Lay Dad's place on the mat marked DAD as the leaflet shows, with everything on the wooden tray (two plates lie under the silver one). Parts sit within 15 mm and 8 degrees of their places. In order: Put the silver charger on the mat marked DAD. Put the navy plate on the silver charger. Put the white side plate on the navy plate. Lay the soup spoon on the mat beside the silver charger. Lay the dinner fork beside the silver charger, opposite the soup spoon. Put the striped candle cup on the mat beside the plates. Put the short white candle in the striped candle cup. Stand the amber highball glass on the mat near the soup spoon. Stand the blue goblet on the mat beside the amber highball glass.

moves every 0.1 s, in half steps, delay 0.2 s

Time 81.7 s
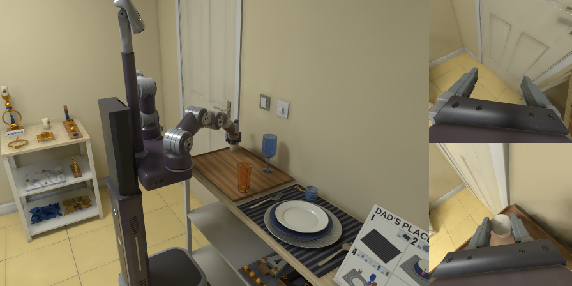C524 R531705711503565576600499496043e501632614 L406685724538551577590497457094e395591661

hold
hold
hold
hold
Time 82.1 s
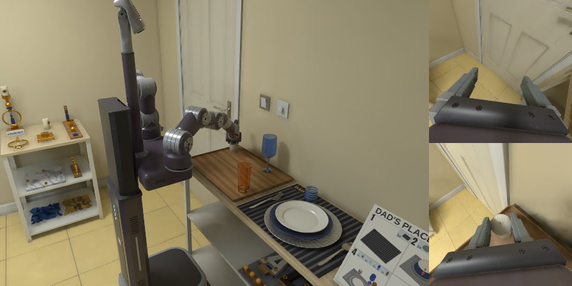C524 R532705711503564577600500496043e501633613 L406685724538551577590497457094e395591661

R498476498
R498454494
R499432482
R498424464500502500500
R496428434500504502500
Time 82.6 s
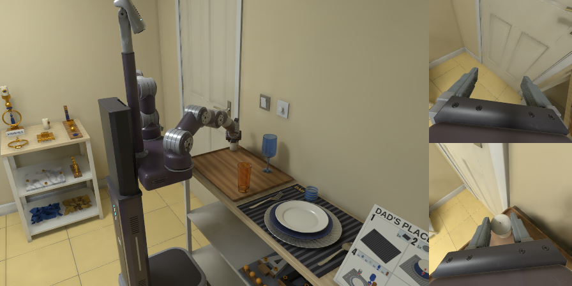C524 R531699710503564577600500496043e501625612 L406685725538551577590497457094e395591661

R493444401498506502500
R499462380498508500500
R503472370500512500500
R513480369500514502500e469464404 Le500500502
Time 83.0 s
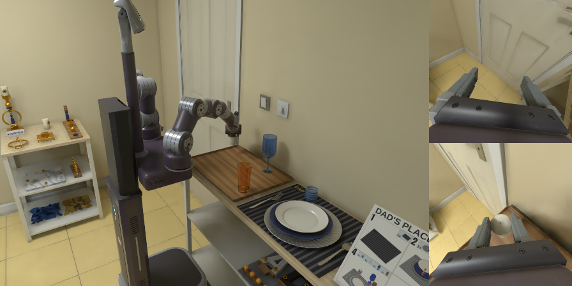C524 R531686695506564576600500492043e496609598 L406685724538551577590497457094e395591661

R521484369498516502500e475462412
R531488372498520500500e484456425 Le502504494
R541488372498524500500
R551494373498528500500
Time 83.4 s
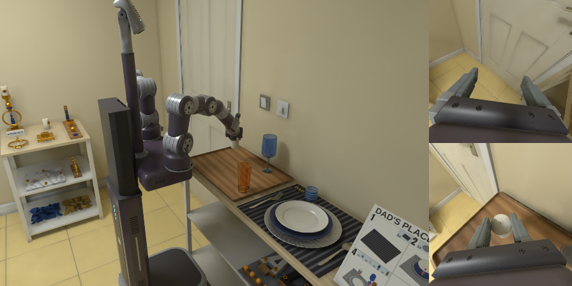C524 R534682668514564575598500481043e491601579 L406685724538551577590497457094e395591661

R561494375500530500500
R567498380500532500500
R573500380500534500500
R579504384498534500500
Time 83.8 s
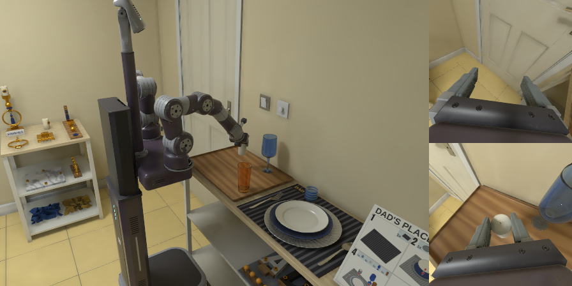C524 R545680642529564571593500462043e488597567 L406685724538551577590497457094e396592660

R584506387498536500500
R590508389498538500500
R594508391500536500500
R596508395500534500500
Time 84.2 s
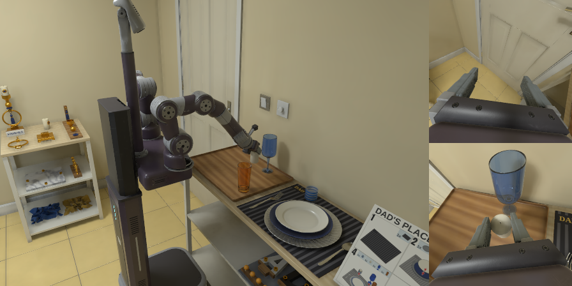C524 R561681618545564562581500441043e491596561 L406685724538551577590497457094e396592660

R598510397500534500500
R600510397498534498500
R598510397498532498500
R596510399500530498500
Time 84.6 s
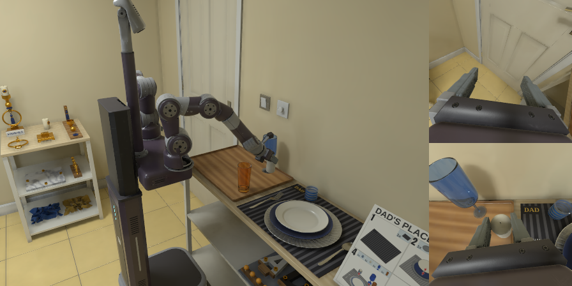C524 R581684597558565550565501424043e500599556 L406685724538551577590497457094e396592660

R594510403500528500500
R581508414498524500500
R566506430498520498500
R549502447500514498500
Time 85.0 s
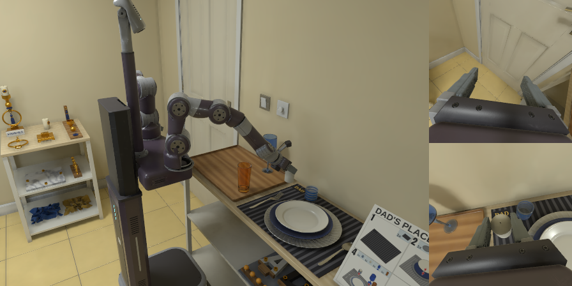C524 R601686578566565538549501413043e512603552 L406685724538551577590497457094e396592660

R534500462500510498500
R517500479
R506498492
hold
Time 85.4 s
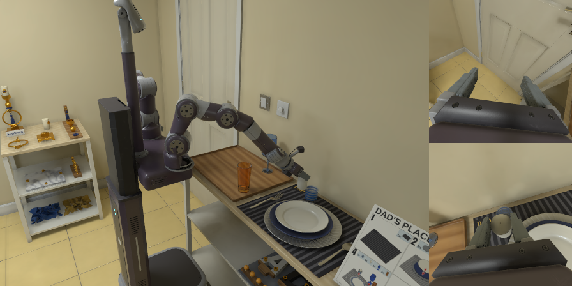C524 R610688568570564531541500409043e517606549 L406685724538551577590497457094e396592660

hold
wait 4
R498498500
R496498502
hold
